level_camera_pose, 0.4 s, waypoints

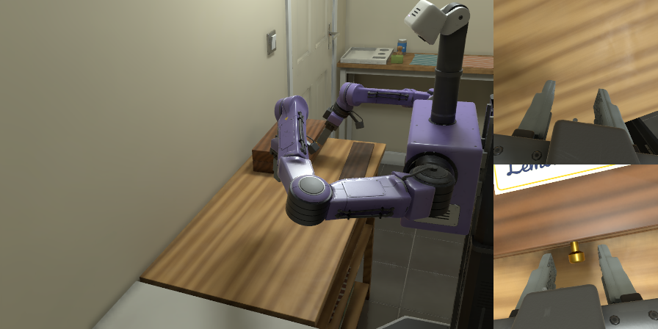R 244 753 1690, -46 87 19, 39 0 92, 53. L 73 671 1262, -9 99 14, 84 0 54, 49. Base. Camera 1642, -3 45 89, 100 7 0
R561688672454587519539500592053 L518668566491599514584500554049 B500500500

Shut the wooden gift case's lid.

R568676672454587519539500592061
